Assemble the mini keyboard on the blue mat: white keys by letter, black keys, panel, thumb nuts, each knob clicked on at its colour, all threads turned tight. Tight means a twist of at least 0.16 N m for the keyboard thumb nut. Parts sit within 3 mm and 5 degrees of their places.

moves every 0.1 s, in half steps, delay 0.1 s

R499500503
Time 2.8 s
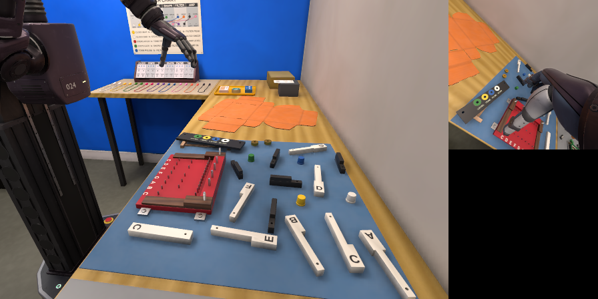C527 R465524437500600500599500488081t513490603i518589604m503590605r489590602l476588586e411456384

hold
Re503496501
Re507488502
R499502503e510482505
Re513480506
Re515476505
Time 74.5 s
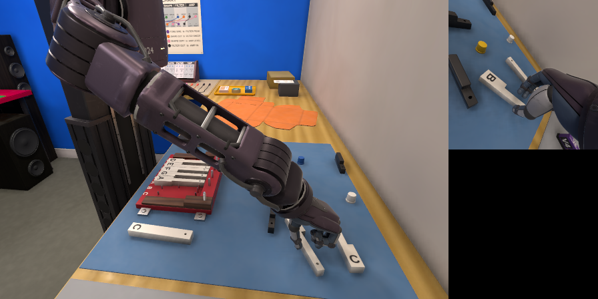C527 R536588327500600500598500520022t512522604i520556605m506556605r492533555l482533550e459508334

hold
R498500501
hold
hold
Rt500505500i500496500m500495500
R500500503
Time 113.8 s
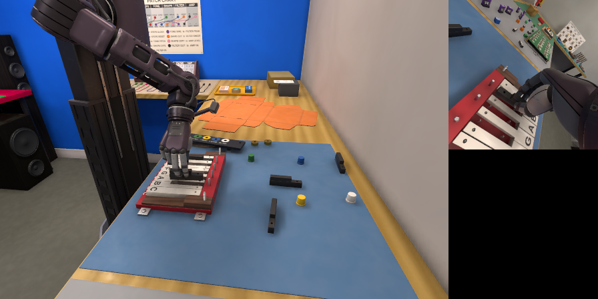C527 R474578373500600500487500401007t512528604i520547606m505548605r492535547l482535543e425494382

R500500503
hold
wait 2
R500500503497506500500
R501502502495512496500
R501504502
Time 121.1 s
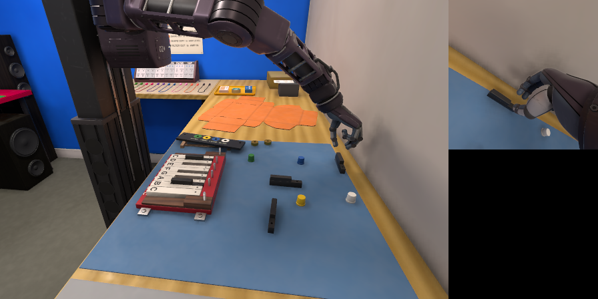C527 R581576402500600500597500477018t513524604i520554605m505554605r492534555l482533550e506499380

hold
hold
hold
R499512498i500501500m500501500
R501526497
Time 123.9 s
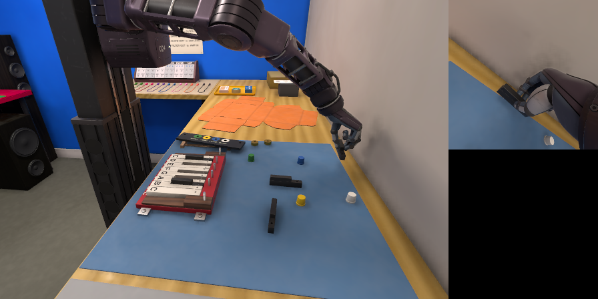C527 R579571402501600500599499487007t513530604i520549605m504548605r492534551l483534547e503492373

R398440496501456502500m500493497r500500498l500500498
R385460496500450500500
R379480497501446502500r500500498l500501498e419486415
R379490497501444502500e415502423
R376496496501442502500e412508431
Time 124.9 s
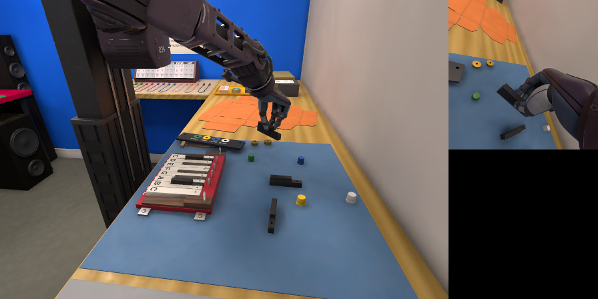C527 R523559398501600500574499567007t513529604i520549605m505548605r491535547l482535543e461489338

R376504496501444502500
R376508496501444502500
R379520497501444502500
R383536497501446502500
R401558497501454502500
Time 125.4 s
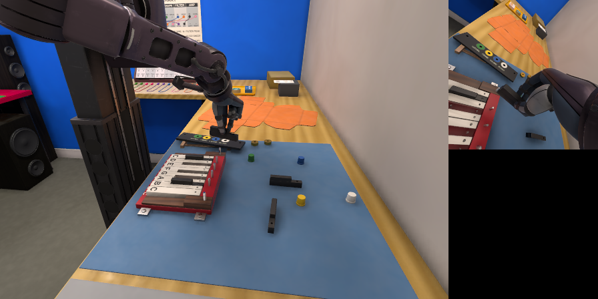C527 R493562397500600500535499594007t512529604i520549605m505548605r491535547l482535543e440492334

R422576497501464502500
R454574498501478502500
R477560500500488500500e517520504
R493534503
hold
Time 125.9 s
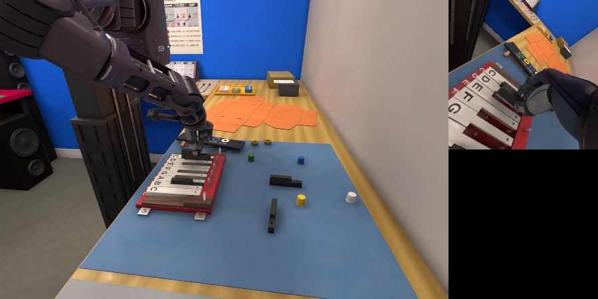C527 R479578396500600501513499599007t512529604i520549605m505548605r491535547l482535543e441496334

R501500502
hold
hold
R503502503499496498500
R503504503500490496500
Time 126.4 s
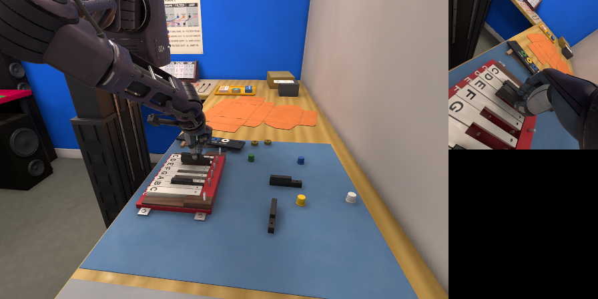C527 R479578396500600501512499599007t512529604i520549605m505548605r491535547l482535543e441496334

R503504503
R501504502501496497500
R499506503
R497508503
R499510503
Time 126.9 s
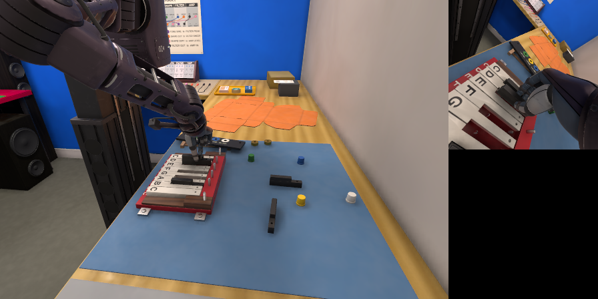C527 R479580396503600502508498600007t512529604i520549605m505548605r491535547l482535543e442497335

R501512502
R501514502
R501514502
hold
hold
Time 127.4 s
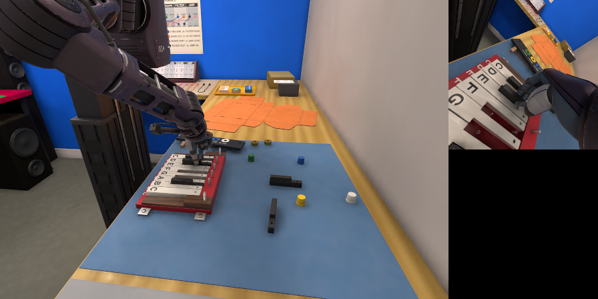C527 R479583396503600502508498600007t512529604i520549605m505548605r491535547l482535543e444498335

hold
Rt501508498i499497499m500496499
Rt500499500i500499500m500499500
Rt500498500i500502500m500502500
R499498503t500496500i500504500m500504500
R499496503i500504500m500505500
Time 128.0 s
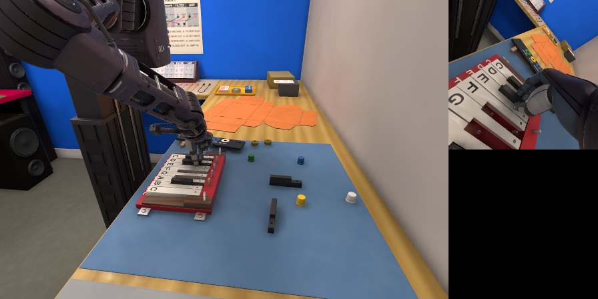C527 R479583396503600502508498600012t512526605i520551605m505550605r491535547l482535543e444498335

R501492502i500502500
R501484502
R503476501m500501500r500500501l500499502
R515472499i500501500r500499503l500499503
R532474494500502500500r500498506l501498503
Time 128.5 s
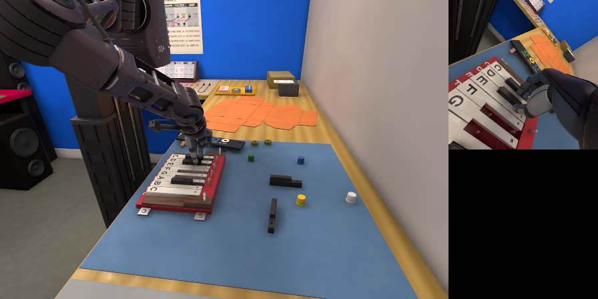C527 R479579396503600502508498600017t513524605i520553605m505554605r491535547l482534544e442497334

R561480486499504503500r500499505l501499504
R584484479499506503500l500500503
R600488475r500500502l500500503
R603494474500506500500m501501500r500500502
R603498474498506501500
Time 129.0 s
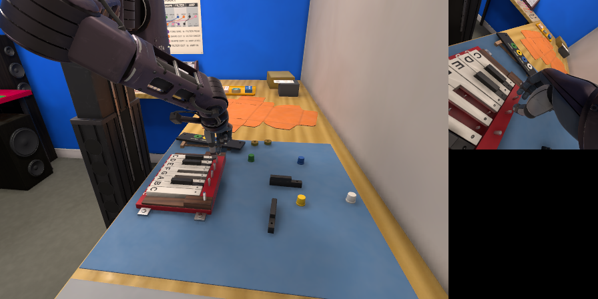C527 R497575391501600501511499599017t513524605i520554605m505554605r492534554l482533549e452497336

R605500473498506501500r500500502l500500501
R603500474498506501500r500500501
R603502474498506501500e568508528
R601506472497506499500e568512532
R593510475497506499500e565516535
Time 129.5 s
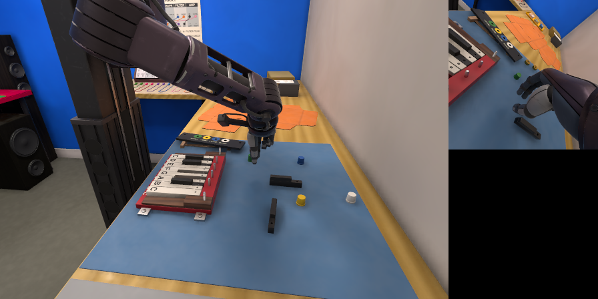C527 R523575384500600501517499599018t513524605i520554605m506555605r492534555l482533550e470500342

R572516481e553520533
R547518489
R521512494499502498500
hold
R498500501
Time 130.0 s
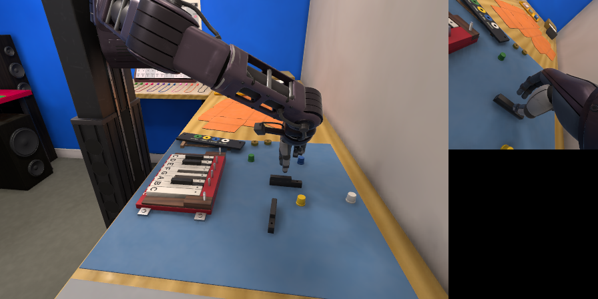C527 R537579380500600500519500598018t513524605i520554605m506555605r492534555l482533550e478504348

hold
hold
R498518501498498501500t500498500i500502501m500501500
R497538499
R496542501t500499500i500501500
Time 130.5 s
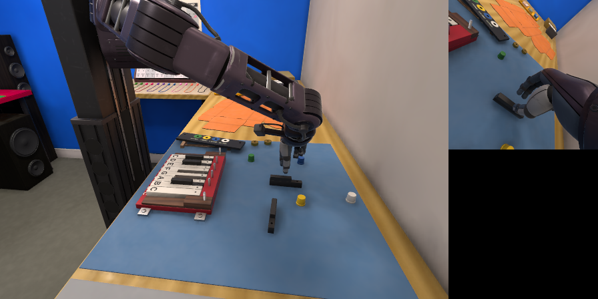C527 R537581380500600500519500598020t512523605i520555606m506555605r492534555l482533550e479506349

R499532503
R499516503
hold
hold
hold
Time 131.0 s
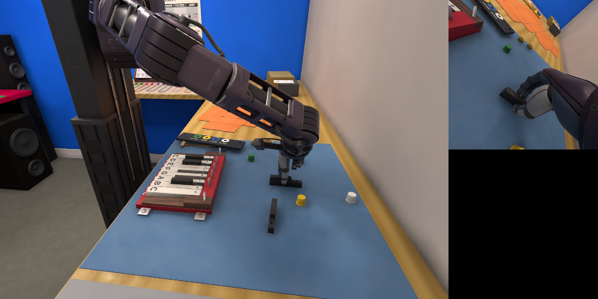C527 R537587380500600500519500598021t512523605i520556605m506556606r492534555l482533550e479509350

R501500502t500506500i500495500m500494500
hold
Rt500506500i500495500m500494500
R499500503t500506500i500495500m500494500
Rt500501500i500495500m500499500
Rt500504499i500499500m499497499
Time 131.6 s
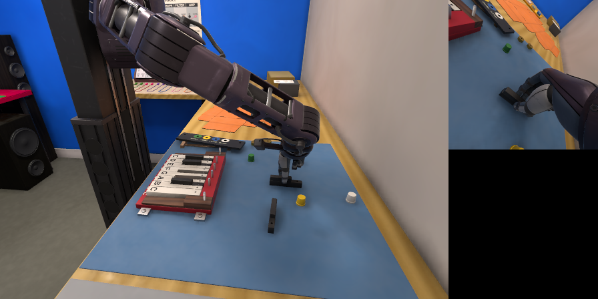C527 R537587380500600500519500598009t512528605i520549606m506549606r492534555l482533550e479509350

Rt501510496i499497498m499495497r500500499l501500499
R498498501t502516494i498495497m499493496r500500497l501500498
R498482501t502517494i498493497m500492496
R498462501t501515494l501500498
R492438501500498500500t501515495r500500498l500500498
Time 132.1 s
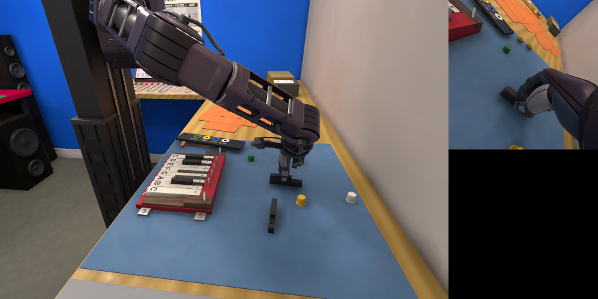C527 R537584380500600500519500598007t513530604i519550605m506549605r492534553l483533548e479507349

R482424498r500500498e475452473
R460432491500498500500e457452465
R442452483500496500500r500500498l500500498e448464464
R440478482
R455490487501496502500
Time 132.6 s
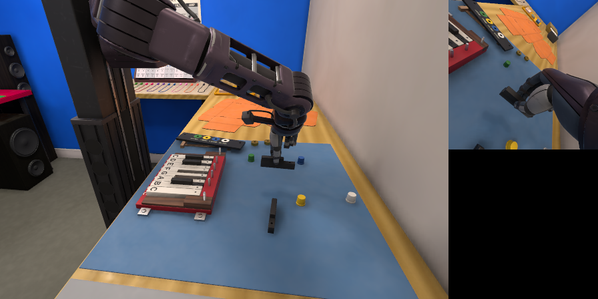C527 R527571377501600500516500599007t513530604i519550605m506549605r492534550l482533545e468498342

R474498495r500501498l500501498
hold
hold
R499500503
Rr500501499l500501499
B496501500
